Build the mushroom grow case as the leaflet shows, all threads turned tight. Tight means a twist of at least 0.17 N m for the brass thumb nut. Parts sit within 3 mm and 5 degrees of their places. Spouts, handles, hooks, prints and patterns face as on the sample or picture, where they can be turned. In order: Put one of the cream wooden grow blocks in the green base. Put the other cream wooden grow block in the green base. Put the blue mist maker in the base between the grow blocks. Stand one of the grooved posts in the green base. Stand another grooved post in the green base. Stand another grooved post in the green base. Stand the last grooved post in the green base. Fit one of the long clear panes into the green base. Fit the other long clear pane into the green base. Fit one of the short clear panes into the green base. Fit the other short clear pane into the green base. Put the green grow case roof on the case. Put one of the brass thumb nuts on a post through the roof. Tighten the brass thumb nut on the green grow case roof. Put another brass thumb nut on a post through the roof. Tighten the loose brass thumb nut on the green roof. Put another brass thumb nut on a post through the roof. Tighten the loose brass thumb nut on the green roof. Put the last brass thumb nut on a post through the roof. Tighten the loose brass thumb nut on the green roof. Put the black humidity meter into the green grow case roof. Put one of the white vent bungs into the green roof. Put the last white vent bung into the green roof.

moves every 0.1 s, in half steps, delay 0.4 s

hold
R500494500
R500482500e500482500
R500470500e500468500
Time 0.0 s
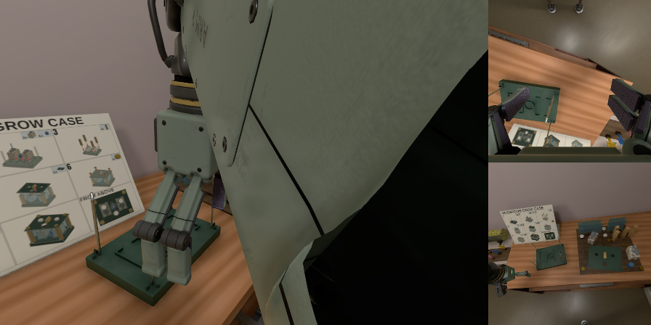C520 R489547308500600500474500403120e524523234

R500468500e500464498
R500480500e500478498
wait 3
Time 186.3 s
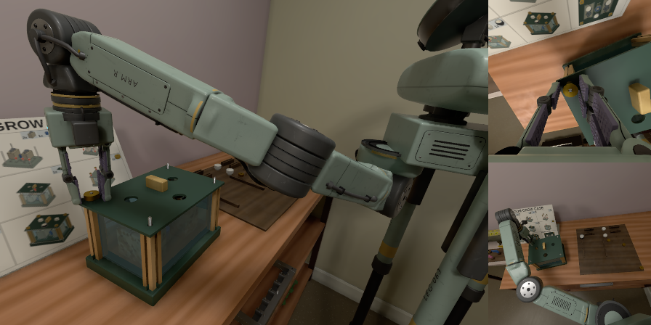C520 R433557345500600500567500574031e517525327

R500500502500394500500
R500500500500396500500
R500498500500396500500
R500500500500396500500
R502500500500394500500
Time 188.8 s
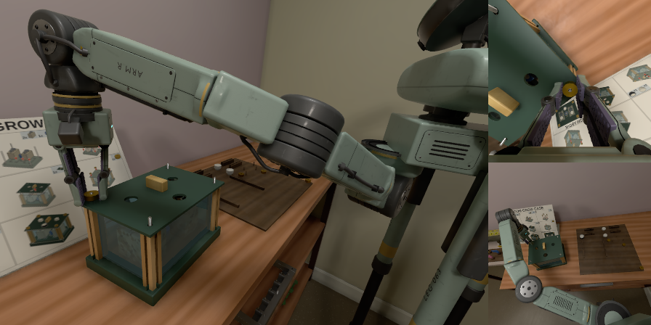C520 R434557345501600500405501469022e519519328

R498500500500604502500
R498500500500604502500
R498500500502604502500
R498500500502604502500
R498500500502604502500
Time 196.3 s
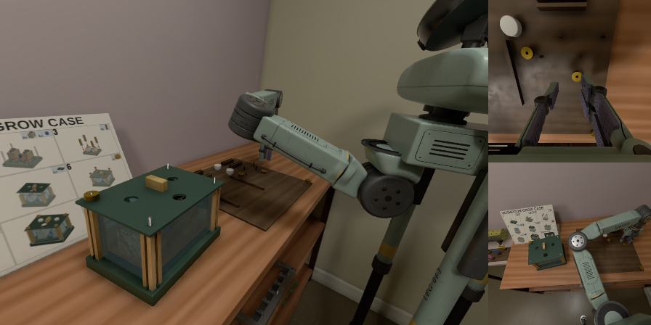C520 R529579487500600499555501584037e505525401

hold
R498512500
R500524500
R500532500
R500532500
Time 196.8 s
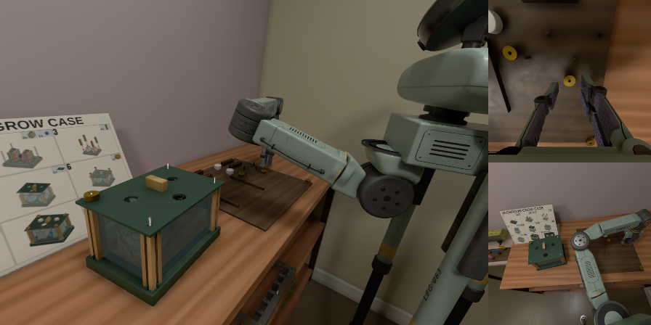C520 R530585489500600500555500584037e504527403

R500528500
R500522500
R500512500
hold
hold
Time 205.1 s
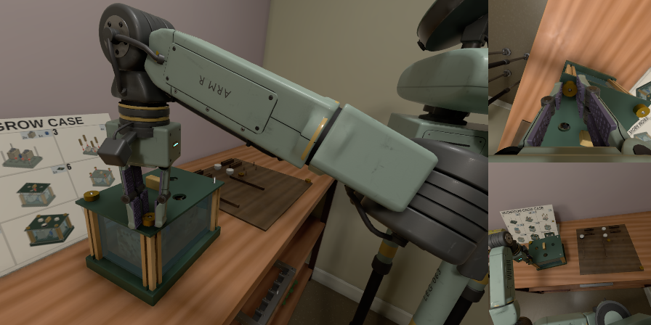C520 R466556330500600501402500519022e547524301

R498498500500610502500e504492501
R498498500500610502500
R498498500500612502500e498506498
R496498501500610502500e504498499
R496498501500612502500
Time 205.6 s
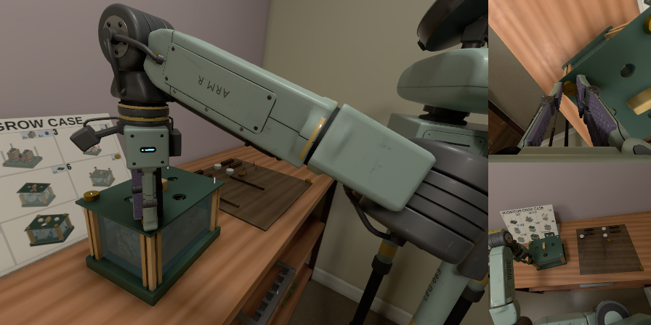C520 R466556330500600500475500597022e547524302

R497498503500610502500e504498499
R498498502500612502500e504492501
R498498502500610502500
R498498502500614502500e498500500
R498498502500612502500e500492502
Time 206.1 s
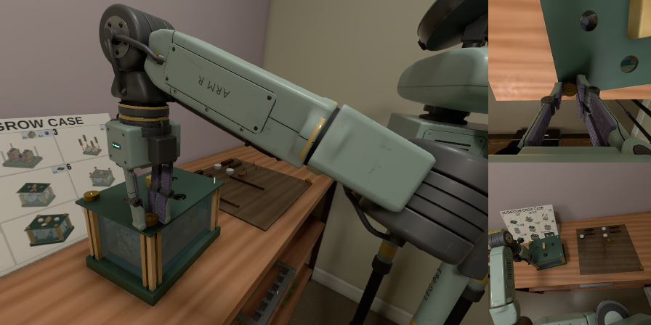C520 R466556330500600500572500570022e546524301

R498498502500610502500
R498498502500610502500e502496500
R500498502500612502500
R500498502500610502500e498500500
R500498502500612500500e506494501
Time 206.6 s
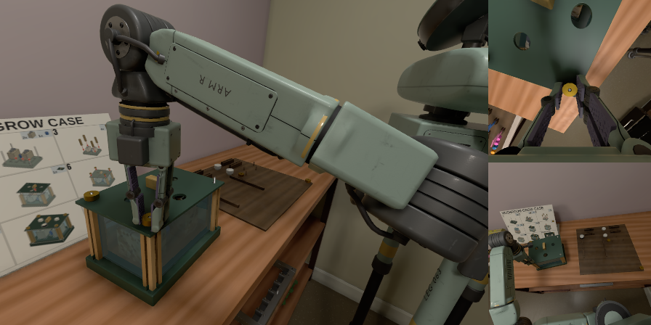C520 R466556330500600500597500475022e546525301

R500498502500614500500
R500498502500610500500e495514497
R500498502500602500500
R500498502500566500500
hold
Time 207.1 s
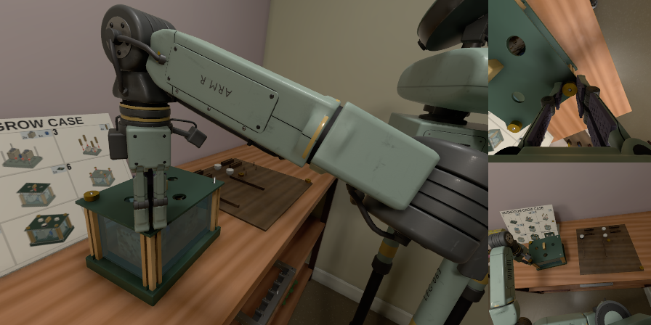C520 R466556330500600500536500407022e547524301

hold
hold
R500500500500500500500
hold
hold
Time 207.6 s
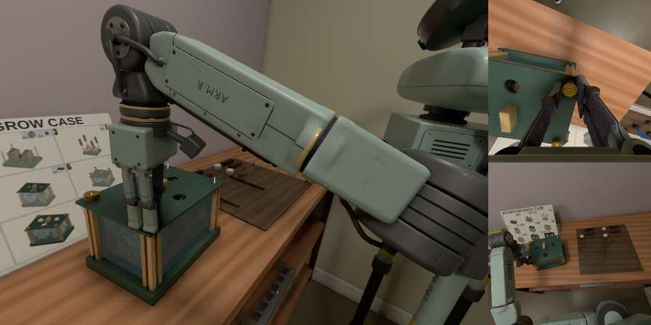C520 R466556330500600500477500403022e545527301

hold
R500500502500494500510
R500498502500482500509
R500498502500448500500
R500500500500414500500
R498500498502400500500
R498500498502396500500
R500500498500396500500
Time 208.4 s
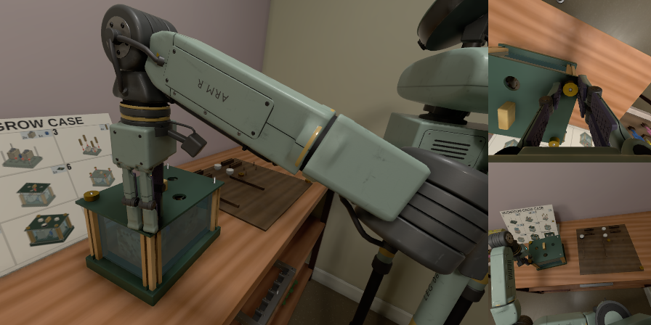C520 R466556330500600500488500401030e545527301

R500498500500396500500
R500500500500396500500
R500500500500398500500e502494502
R500500500500396500500
R498500500502396500500e502498500
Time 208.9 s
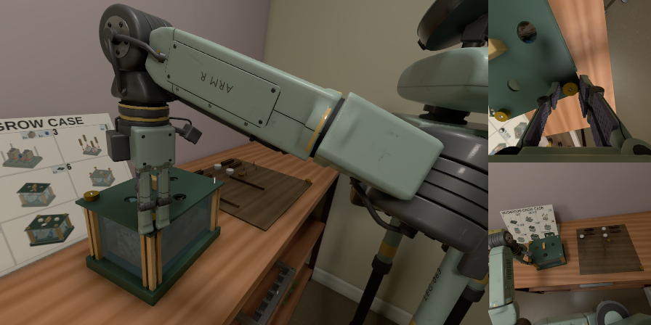C520 R466556330500600500573500432031e547522302

R500500500502394500500e500504498
R500500500500396500500e500504498
R500500500500396500500e500502500
R500500500500398500500e502500500
R502500498500394500500e502498500
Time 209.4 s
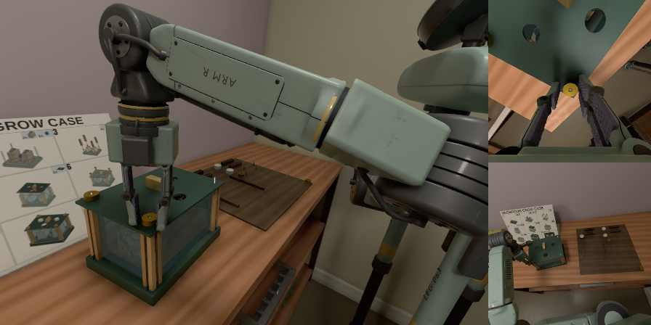C520 R466556330500600501598500522031e549519303

R502500498500394500500e500500500
R500500500502396500500
R500500500502396500500e500498500
R502498500500396500500e498504498
R500500500500396500500e498506498
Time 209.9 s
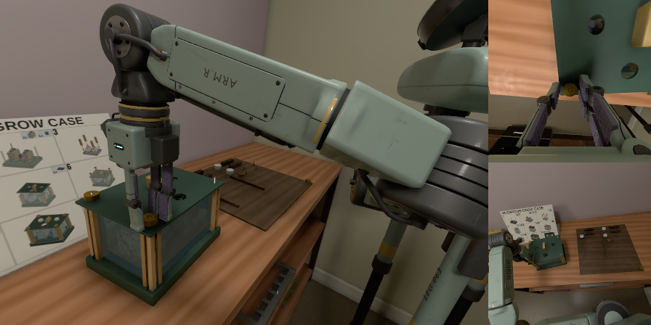C520 R466556330499600500528500596031e549519302

R500500500500396500500e498502500
R500500502502394500500e500498500
R500500502502394500500e500498500
R500500500500396498500e498502500
R500500500500394498500e498502500
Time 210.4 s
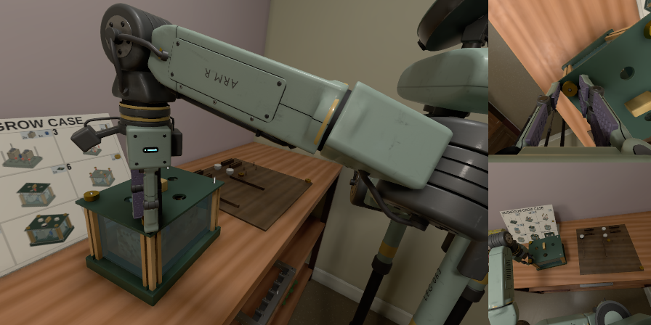C520 R466556330499600500436499577031e549519302

R500500500500396500500e500502500
R500500500500396500500e502498500
R500500502502398500500e502498500
R500500502502406500500e502498500
R500500500500420500485e500502500
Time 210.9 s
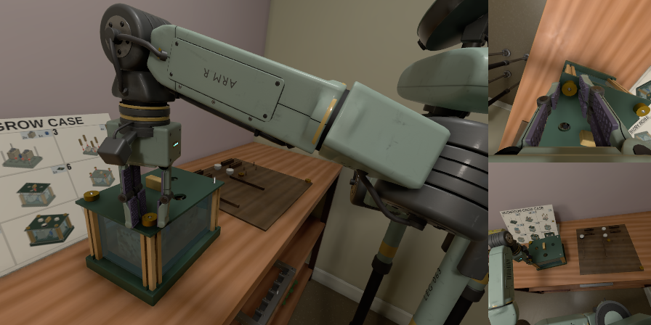C520 R466556330500600500400500490031e549519302

R500500500500446500500
R500500500500474500500
R500500500500500500500
R500500500500520500500
R500500500500550500500
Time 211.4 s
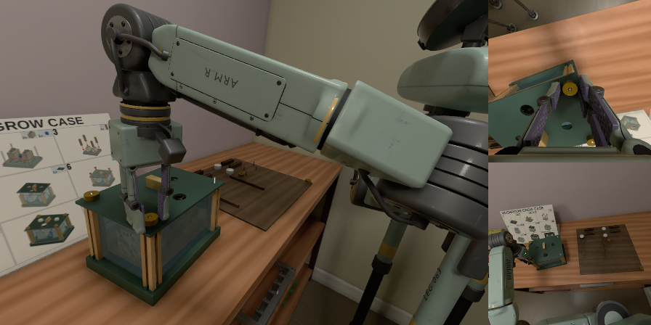C520 R466556330499600500436500423027e549519302

R500500500500580500500
R500500500500596500500
R500500500500600500500
R500500500498604500500e495512497
R500500498498606500500e500500500
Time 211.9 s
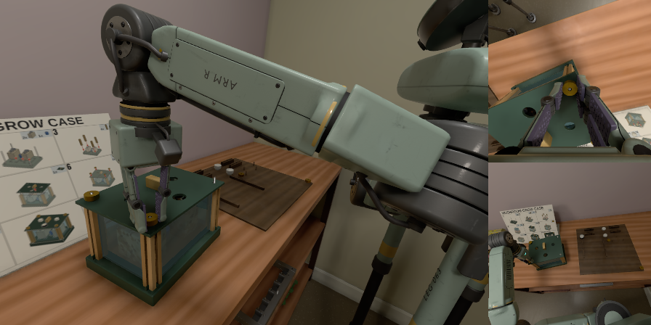C520 R466556330499600501415500448023e548521302

R500500498500606500500
R500500498500606502500e500504498
R498500498500604502500e504496499
R498500498500606502500
R498500498500604502500e500500500
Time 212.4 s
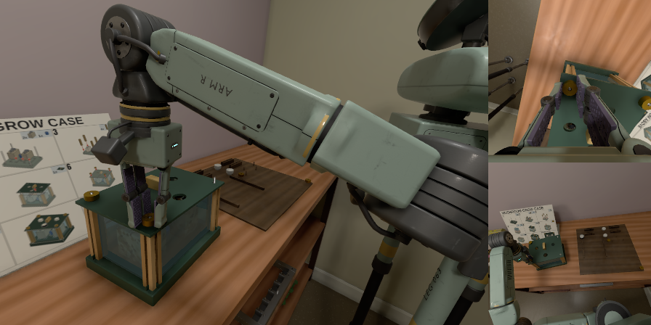C520 R466556330500600500405500531022e547524301

R498500498500606502500e504494501
R498500498500606502500
R496500501500604502500e500500500
R496500501500604502500e502492502
R496500501500606502500
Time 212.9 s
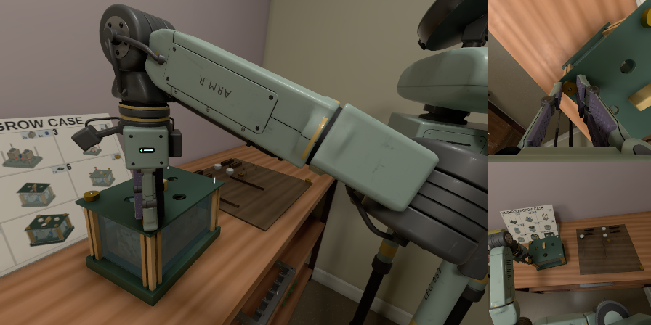C520 R466556330500600501472500596022e547524301

R496500501500606502500e500504498
R496500501500604502500e504498499
R497500503500602502500
R497500503500604502500e500500500
R497500503500606502500e504494501
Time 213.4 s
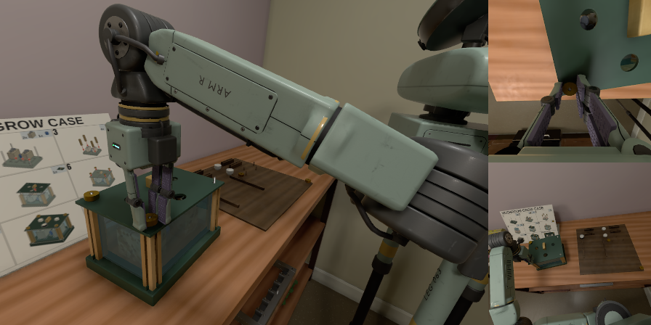C520 R466556330500600500564500577022e546524301

R498500502500606502500
R498500502500606502500e502500500
R499500504500604502500e504494499
R499500504500602502500
R501500504500604502500e502502498
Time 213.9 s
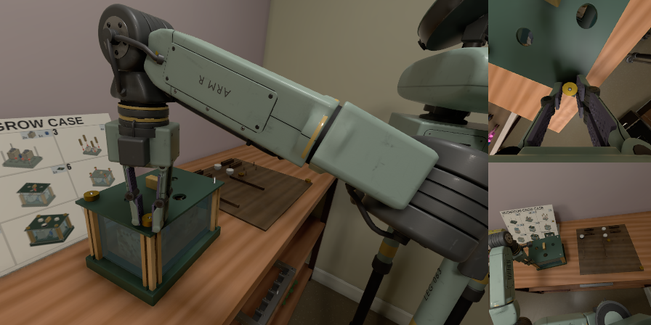C520 R466556330500600500600500491022e547524301

R500500502500606502500e504494501
R500500502500604502500
R500500502500602500500
R500500502500596500500
R500500502500562500500
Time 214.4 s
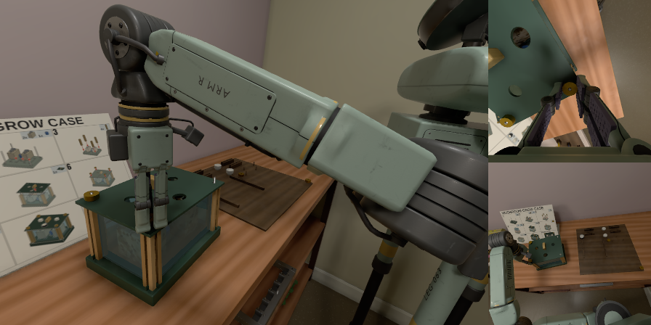C520 R466556330500600500548500412022e546524301

hold
hold
hold
R500500502500494500510
R500500502500484500508
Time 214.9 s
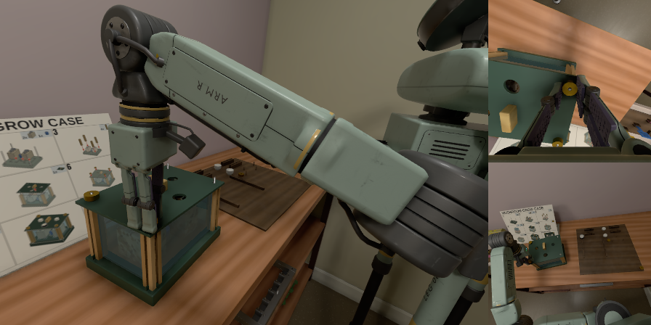C520 R466556330499600500475500403022e545528301

R500500500502450500500
R500500498502414500500
R500500498500398500500e511472504
R500500500500396500500
R500500500500394500500
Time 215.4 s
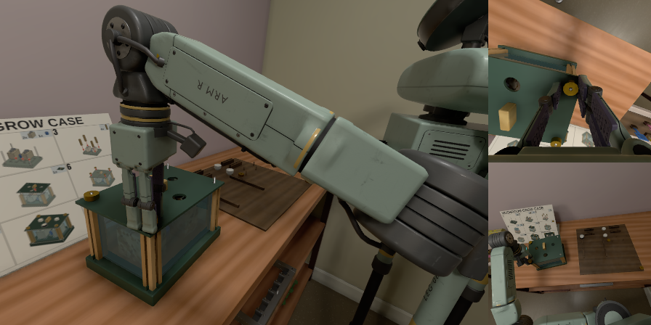C520 R466556330499600500485500401030e545527301

R500500500502396500500
R500500498502396500500
R500498498500394500500e502494502
R500500500500396500500
R500500500502398500500e500500500
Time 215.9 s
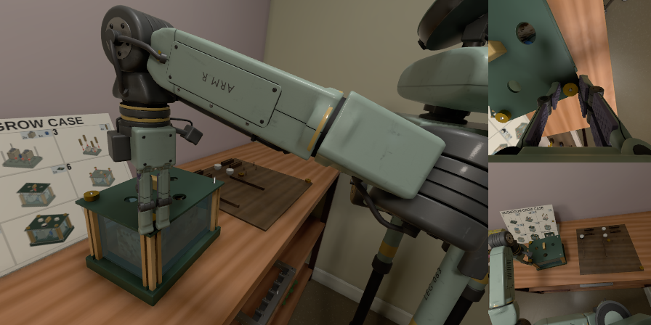C520 R466556330499600500571500430031e548521302

R500500500502394500500e498506498
R500500500500396500500e498502500
R500500500500396500500e500500500
R500500500500396500500e500498500
R500500498502394500500e500498500
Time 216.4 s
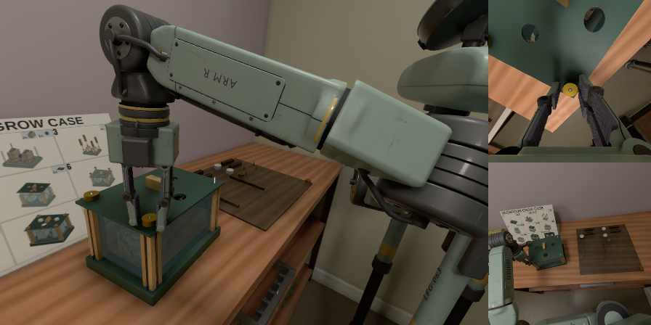C520 R466556330500600501598500520031e549519302

R500500500502394500500e500502500
R502500500500394500500
R502500500500396498500e500502500
R502498500500394498500e498506498
R500500500502394500500e498504498
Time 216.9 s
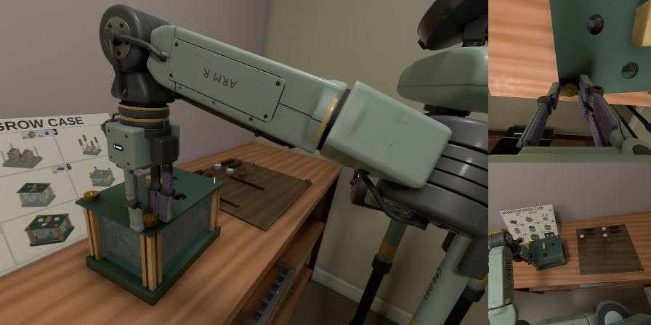C520 R466556330499600501529499596031e549519302

R500500500500394500500e500502498
R500500500500398500500
R500502502500396500500e502498500
R500500502500394500500e498506498
R500500500502394500500e498502500
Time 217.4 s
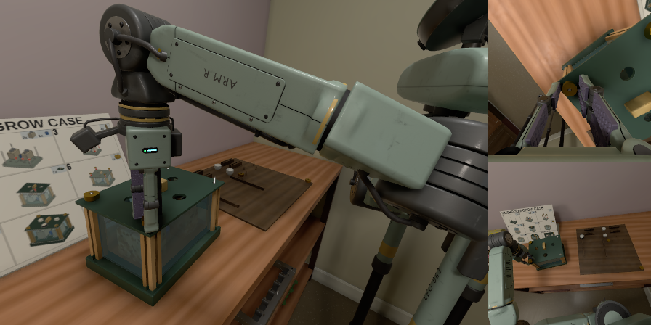C520 R466556330500600500437499577031e549519302

R500500500502396500500e500500500
R500500500500396500500e500500500
R500500500500396500500e500498500
R500500500502404500500e500496502
R500500500502420500485e498500500
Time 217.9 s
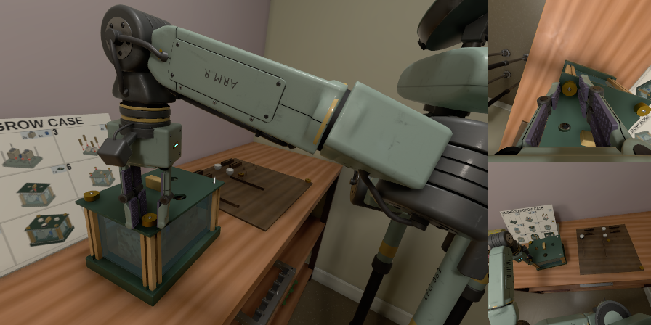C520 R466556330499600501400499501031e549519302

R500500500500448500500
R500500500500474500500
R500500500500500500500
R500500500500520500500
R500500500500550500500
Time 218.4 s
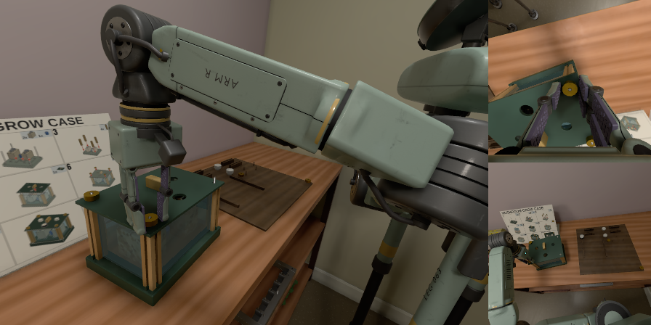C520 R466556330499600501433500425028e549519302

R500500500500578500500
R500500500498596500500
R500500500498602500500e487530495
R500500498498606500500e493514497
R500500498500604500500e502498500
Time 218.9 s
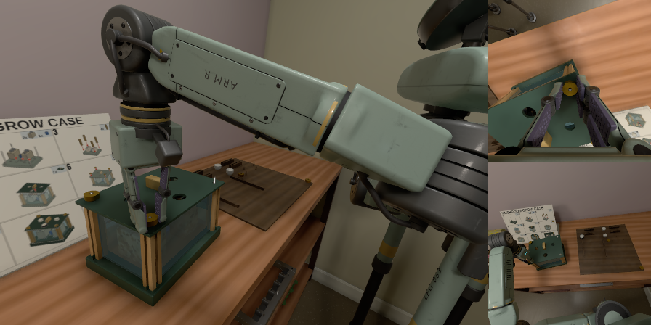C520 R466556330499600501420500440022e549520302

R498500498500602502500
R498500498500606502500e500500500
R498500498500604502500e504494501
R498500498500606502500
R498500500500604502500e500502500
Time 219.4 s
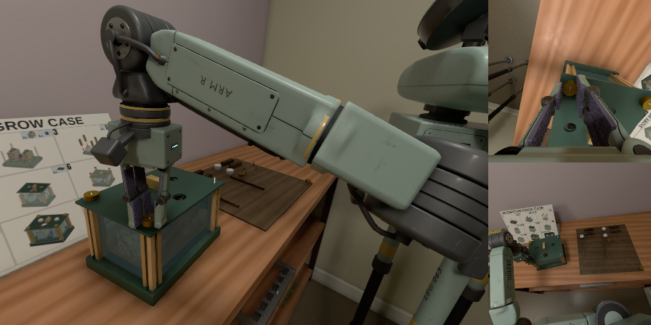C520 R466556330500600501405500531022e547524301

R496500501500602502500e502494502
R496500501500604502500
R496500501500606502500e502502498
R496500501500604502500e504492501
R496500501500604502500
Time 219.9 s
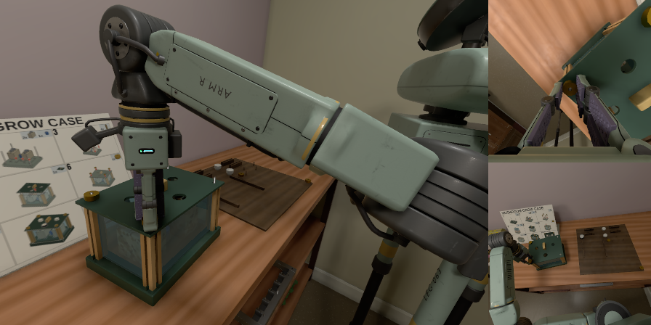C520 R466556330500600500481500598022e547524301

R497500503500602502500e502506498
R497500503500604502500e504498499
R497500503500606502500
R498500502500604502500e502500500
R498500502500604502500e506496499
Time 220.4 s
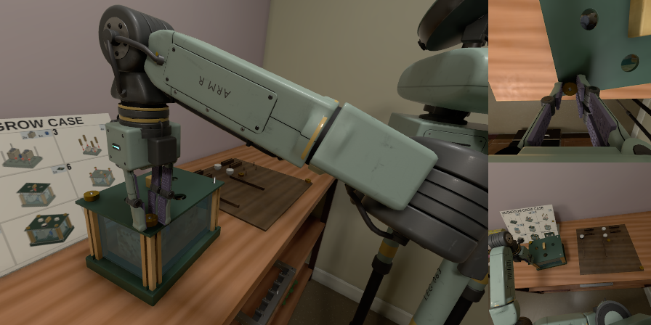C520 R466557330500600500571500571022e546524301

R498500502500604502500
R499500504500604502500e500498500
R499500504500606502500e502492502
R500500502500604502500
R500500502500606502500e502502498
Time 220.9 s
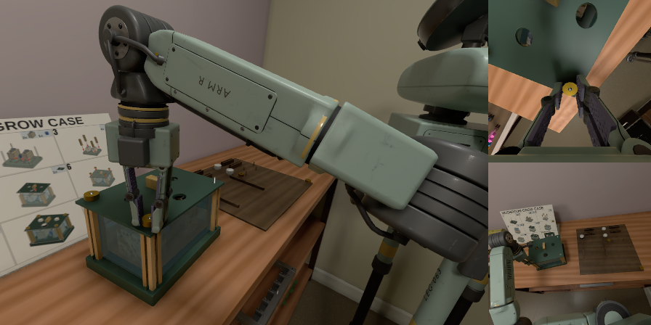C520 R466557330500600500598500482022e546525301

R500500502500606502500e504494499
R500500502500604500500
R500500502500606500500
R500500502500598500500
R500500502500562500500
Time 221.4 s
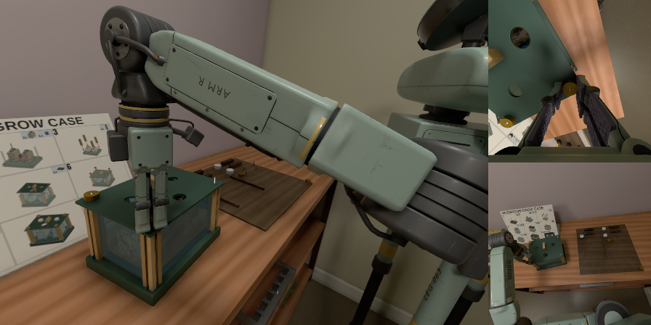C520 R466557330500600500540500408022e547524301

hold
hold
hold
R500500500500494500510
R500500500500482500509
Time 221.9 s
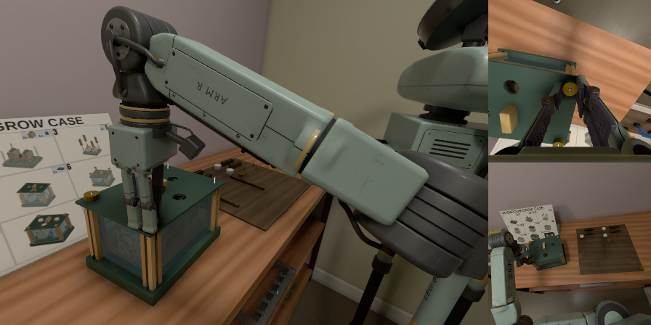C520 R466557330500600500475500403022e545528301

R500500500500450500500
R500500500502416500500
R500500500502398500500e513476503
R500500498500394500500
R500500498500396500500
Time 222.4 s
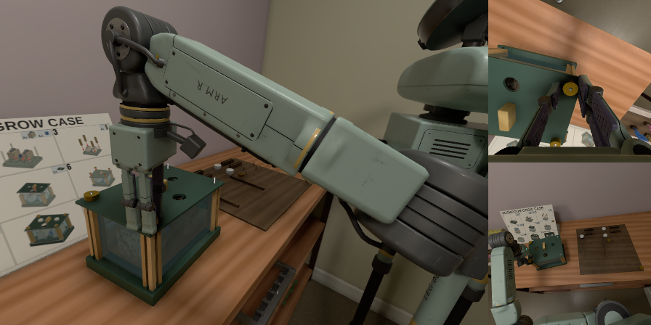C520 R466557330500600500485500401031e545527301

R500498500502394500500
R500500500502394500500
R500500500500396500500e502494502
R500500500500396500500
R500500498500396500500e500500500
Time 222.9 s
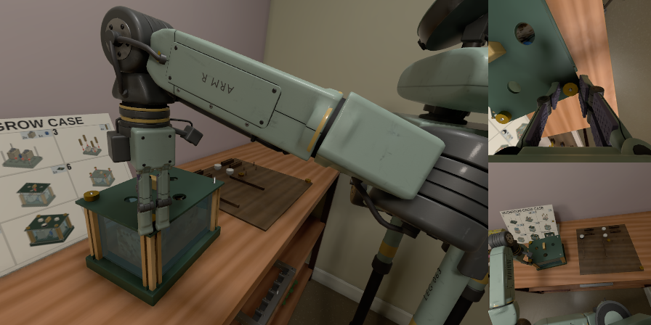C520 R466557330500600500571501430031e548521302

R500498498500394500500e498506498
R500500500502394500500
R500500500502396500500e500500500
R502500500500394500500e500504498
R500500500500398500500e500500500
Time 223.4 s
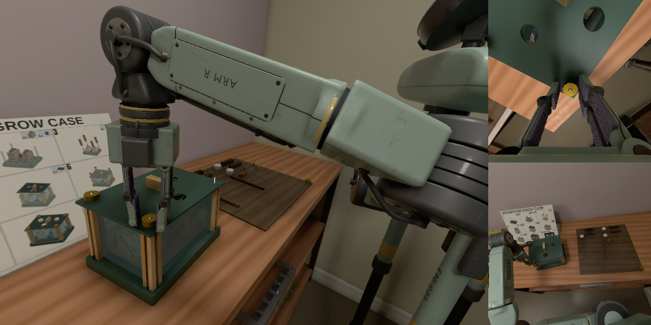C520 R466557330499600500598501520031e549519303

R500500500500396500500e498500500
R500500500502396500500
R500500500502394500500e500504498
R502500500500394500500e500506498
R500500500500394500500e500502500
